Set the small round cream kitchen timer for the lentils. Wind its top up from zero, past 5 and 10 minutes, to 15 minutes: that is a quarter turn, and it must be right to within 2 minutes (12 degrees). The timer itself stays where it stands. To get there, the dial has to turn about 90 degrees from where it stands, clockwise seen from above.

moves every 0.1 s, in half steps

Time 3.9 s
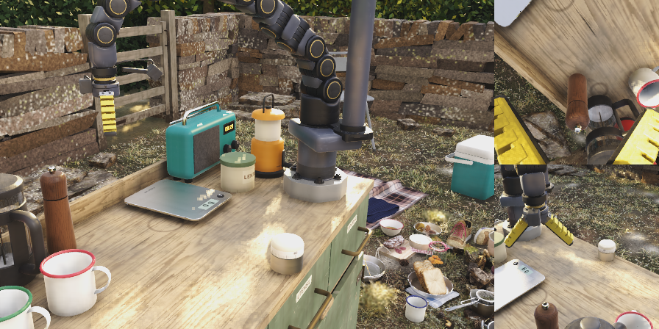C520 R430566480501600501530500405088e467499504

hold
R516500496
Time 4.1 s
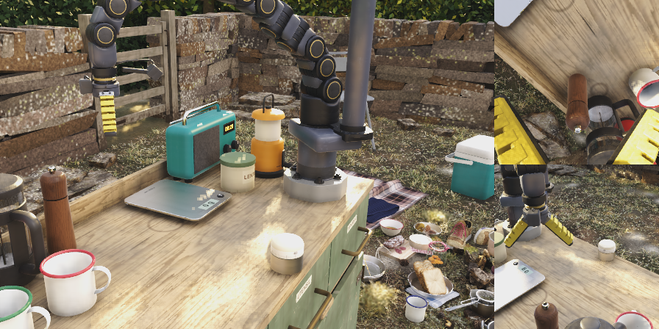C520 R430566480501600501530500405088e467499504

R543502488500500500496
R571504479
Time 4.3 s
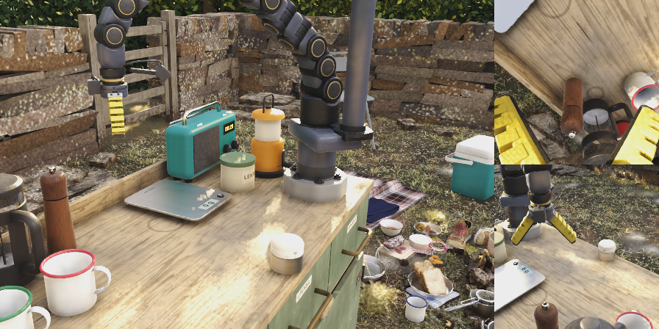C520 R436566478500600500530500405084e470497504

R589508476
R596514475
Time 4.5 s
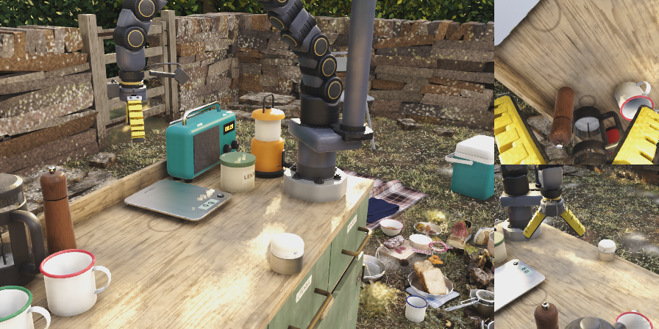C520 R446567475500600501530500405084e477493502

R600518475499500498496
R597520474
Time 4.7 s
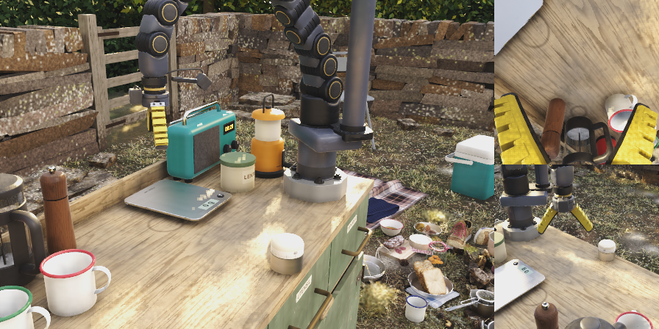C520 R456569473500600500530500405081e484491500

R597522474500500500500
R597528474
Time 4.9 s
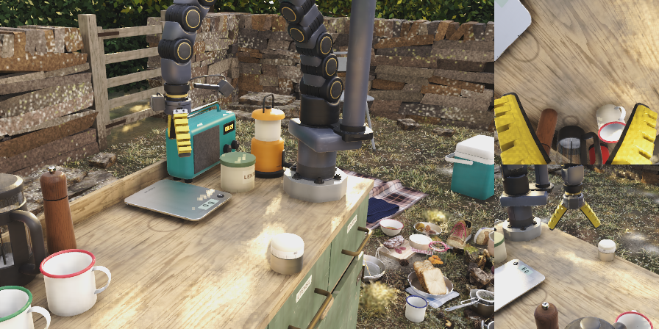C520 R467572470500600501530500405081e491490497

R596530475500500500496
R596534475
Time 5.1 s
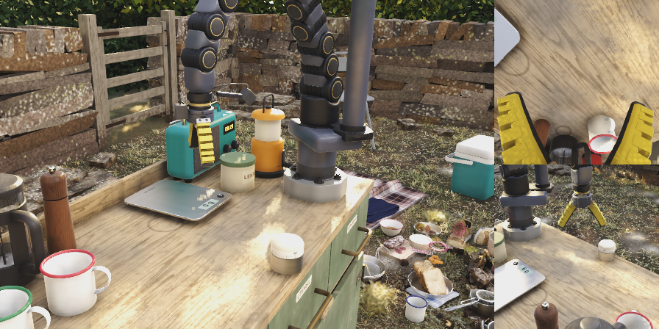C520 R477576467500600501530500404078e499490493

R593536474499500498497
R591538475
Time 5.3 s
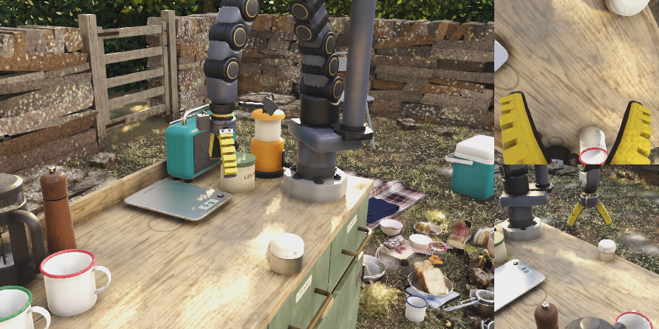C520 R485579465500600500530500404076e505492490

R591542475500500500497
R589546476
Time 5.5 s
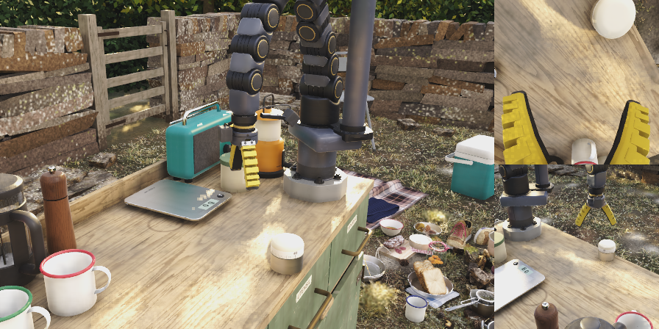C520 R497584462500600501530500404074e512494486

R586552478500500500497
R582558480
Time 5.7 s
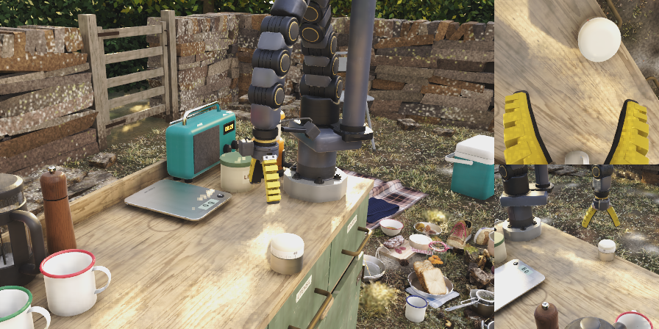C520 R506590460500600501530501404072e519497483

R575566479
R558562484499500498500
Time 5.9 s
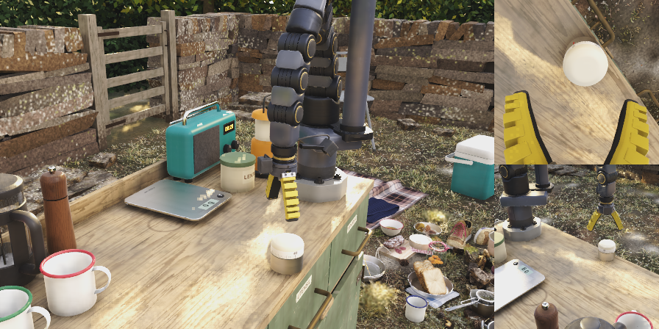C520 R514597458500600501529501404072e525502478

R534552491
R514534497
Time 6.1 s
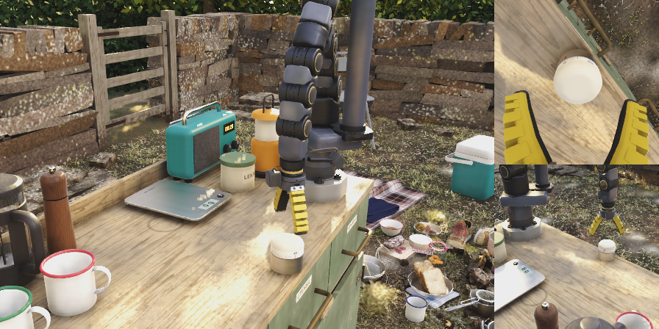C520 R516602457500600501530501404072e526507475

hold
hold
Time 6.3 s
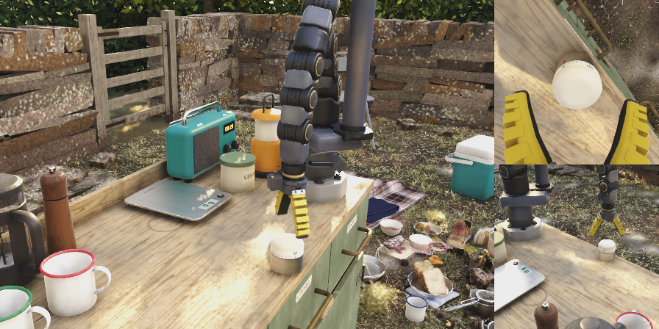C520 R517603457501600501529500404072e527508475

hold
R500500500
R499504498
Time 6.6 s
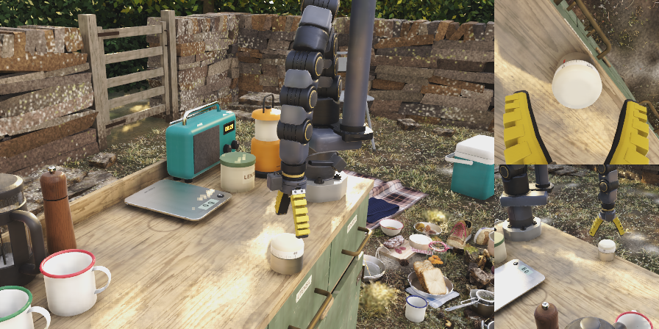C520 R517603457501600500529500404072e526508475

R495518498
R492530498
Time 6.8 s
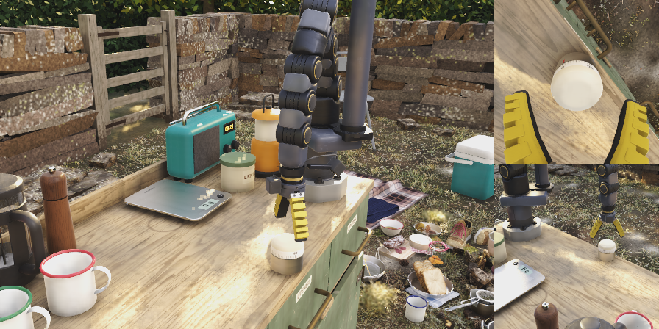C520 R516606457501600501529500404072e526510474

R492532498
R495528498500500500495
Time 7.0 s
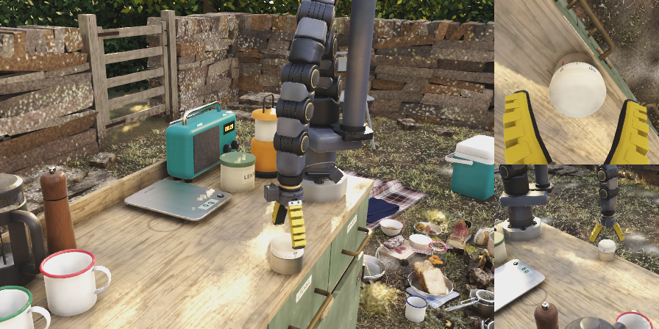C520 R515609457501600501529500404071e524513473

R500520500
R500510500
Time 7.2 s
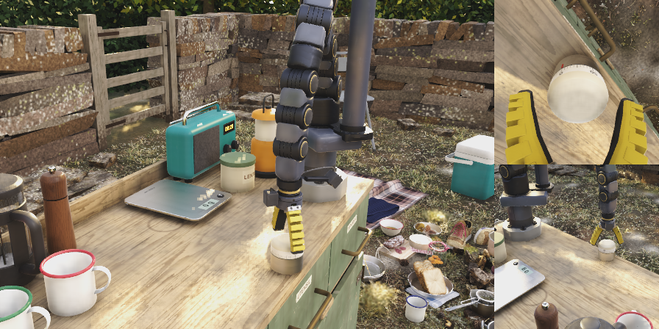C520 R515611457501600501529500404068e524515472

R500504500
R500502500500500500460
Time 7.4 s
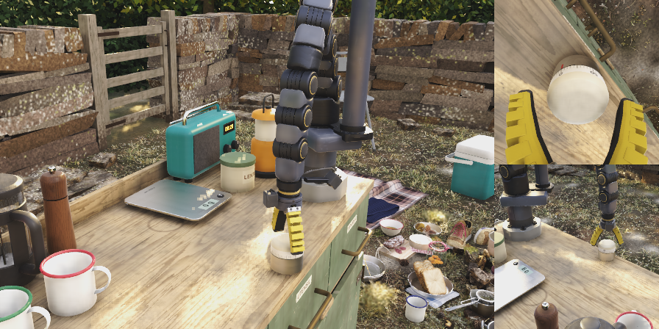C520 R515611457501600501529500404064e524515472

R502500499500500500460
R500500500500500500460
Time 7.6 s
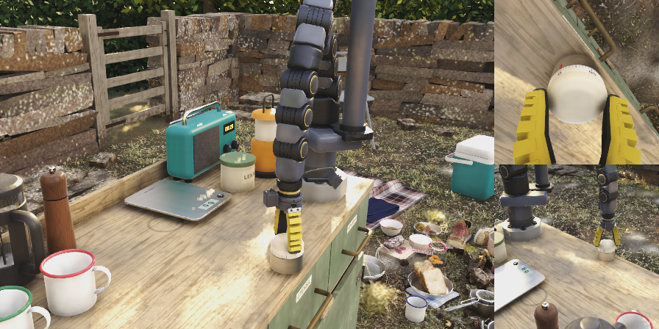C520 R515611457501600500529500404049e524515472

R500502500500500500490
R501504502500500500490
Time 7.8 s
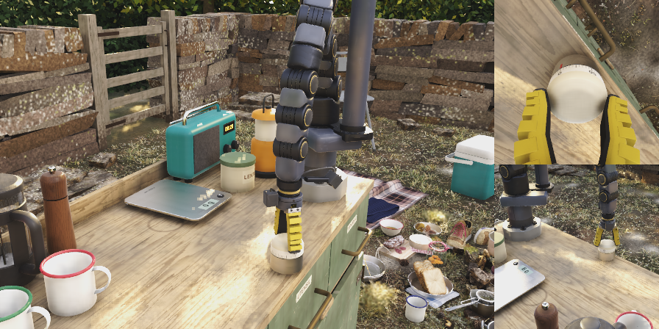C520 R515611457501600500529500404049e524515472

R501512502500500500490
R502518504500504500490
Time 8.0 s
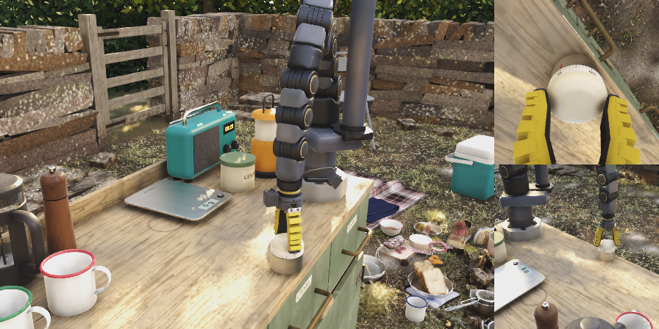C520 R515611457500600500529500404049e524515472

R502520504500524500500
R502520504502548499500
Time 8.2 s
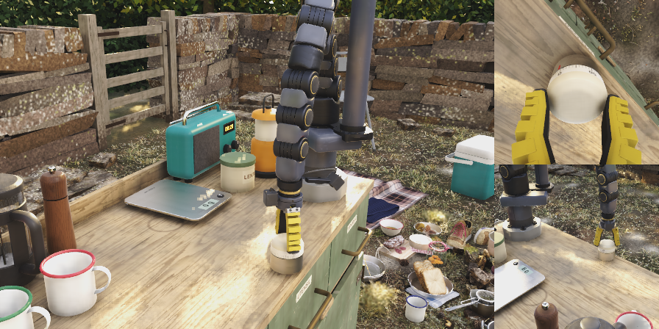C520 R515611457500600500518500402049e524515472

R502520504501568497500
R502520504499582498500
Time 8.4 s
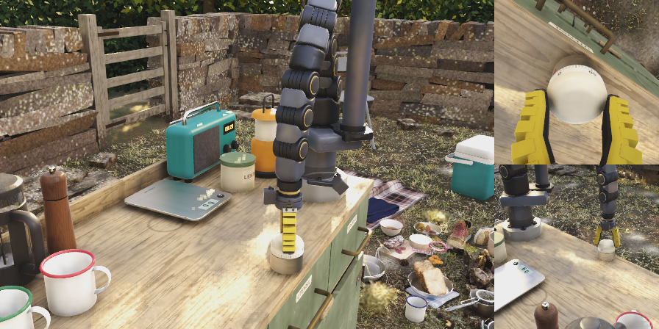C520 R515611457501600500492500400050e525515472

R502520504499588498500
R502520504501588497500
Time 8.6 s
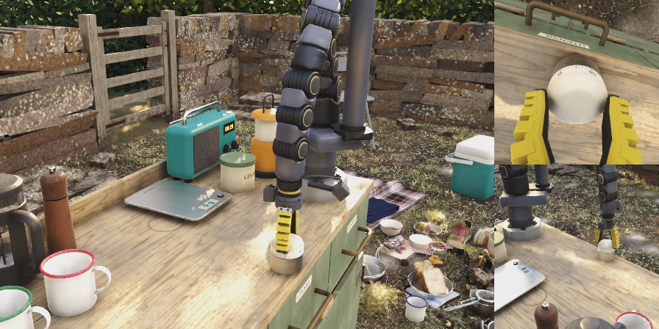C520 R515611457501600500461500408050e527516472

R502520504501588497500
R502520504502588499500
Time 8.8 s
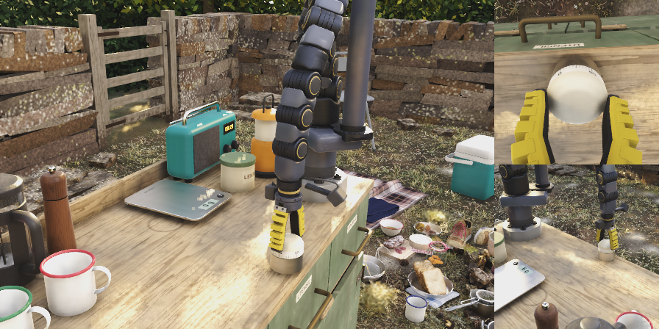C520 R515611457501600499434500425050e528516472

R502520504502588499500
R502520504502584499500
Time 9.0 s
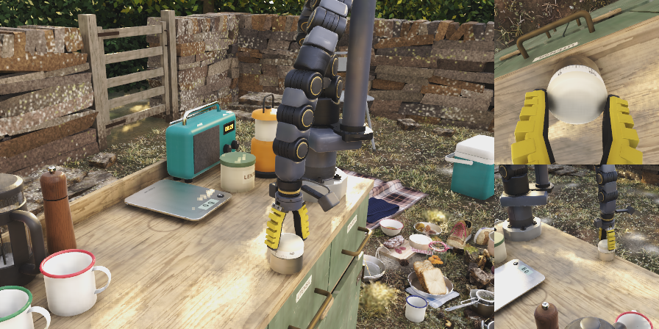C520 R515611457500600499414500449050e529517472

R502520504502568499500
R502520504502546499500
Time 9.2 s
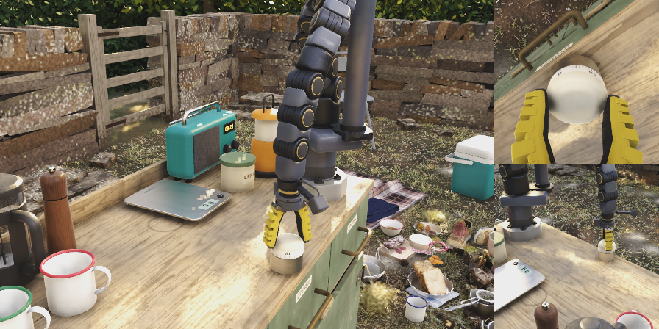C520 R515611457500600499405500468050e531517473

R502520504502524499500
hold
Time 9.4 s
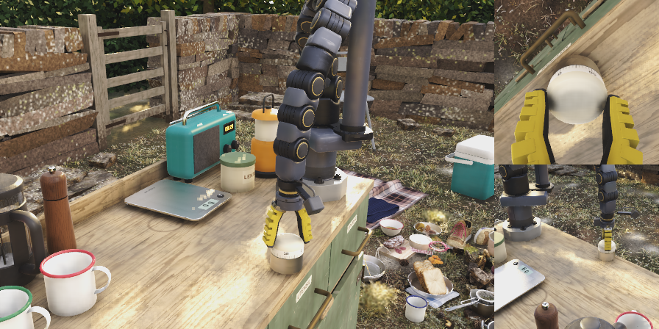C520 R515611457500600499403500474050e531517473

hold
R501510502502502499510
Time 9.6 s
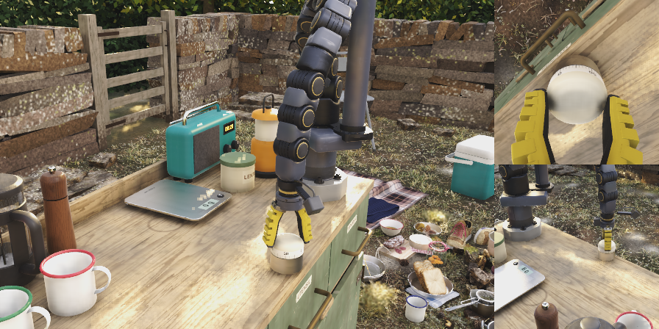C520 R515611457500600499403500474050e531517473

R500504500502502499516
R500500500
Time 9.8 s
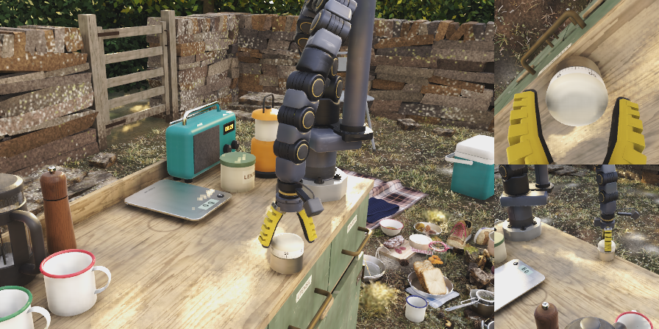C520 R515612457500600500403500475063e531518473

R500492500500500500526
R500468500
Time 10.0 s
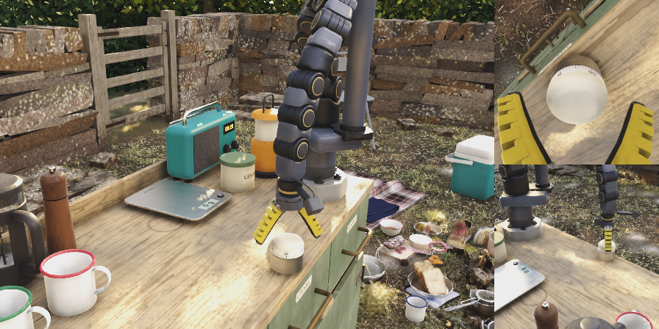C520 R515610457500600500403500475086e531517473

R500440500
R500414500
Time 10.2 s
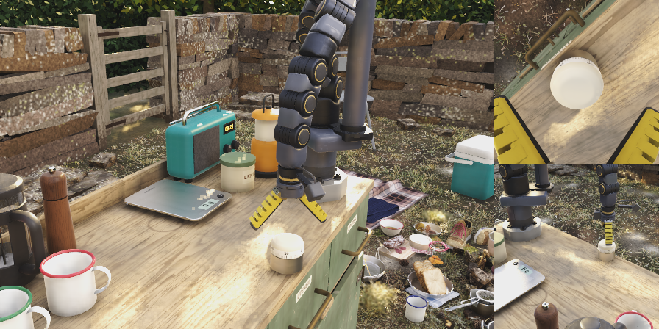C520 R515603457500600500403500475088e533513475

R500400500
R500416500
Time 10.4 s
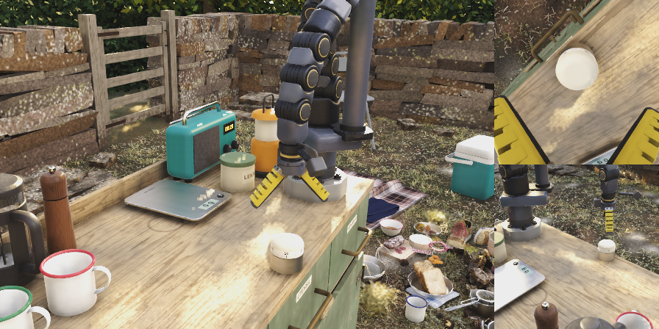C520 R515594457500600499403500475088e536505479

R500442500
R499470503
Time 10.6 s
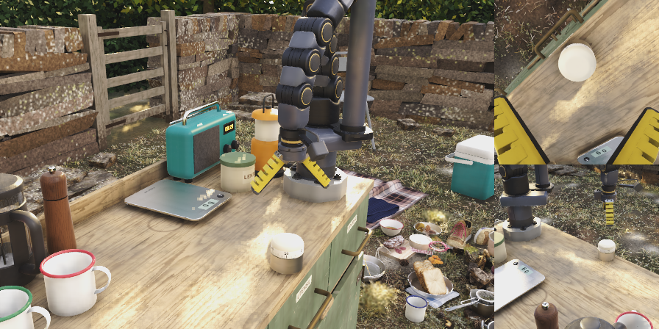C520 R515587457500600499403500475088e537501481

hold
R500500500
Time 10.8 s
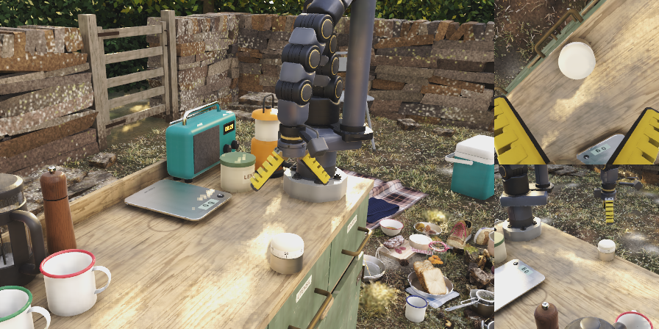C520 R515586457500600500403500475088e537500482

hold
hold
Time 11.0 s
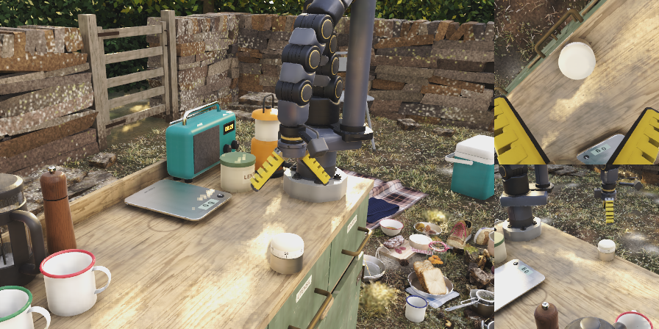C520 R515586457500600500403500475088e537500482

hold
hold
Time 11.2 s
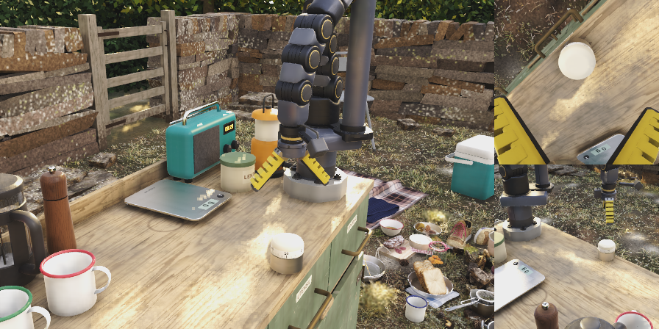C520 R515586457500600500403500475088e537500482

hold
hold
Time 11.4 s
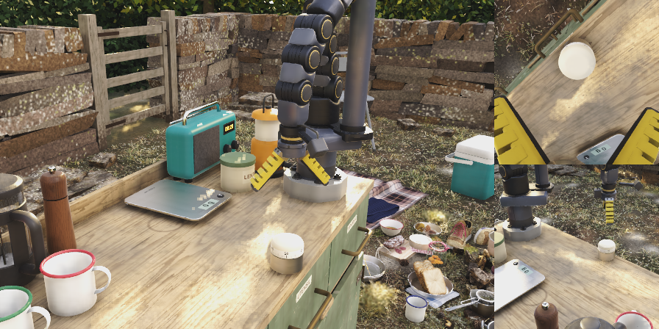C520 R515586457500600500403500475088e537500482

hold
hold
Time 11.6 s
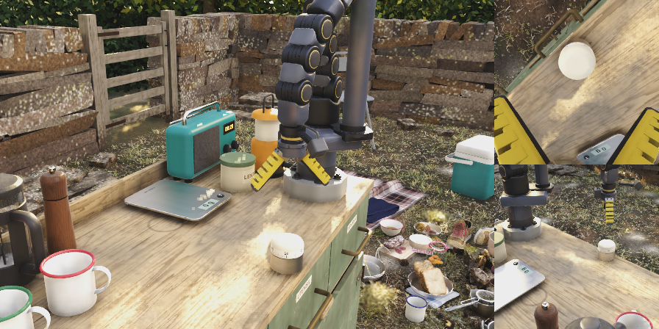C520 R515586457500600500403500475088e537500482

hold
hold
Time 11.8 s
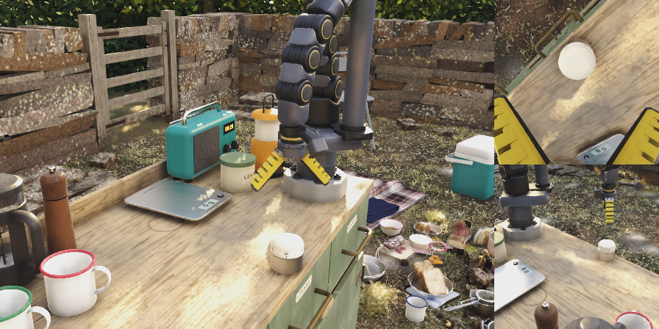C520 R515586457500600500403500475088e537500482

hold
hold
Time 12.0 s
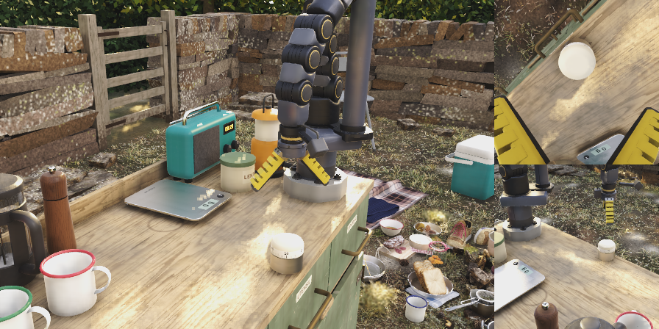C520 R515586457500600500403500475088e537500482

done
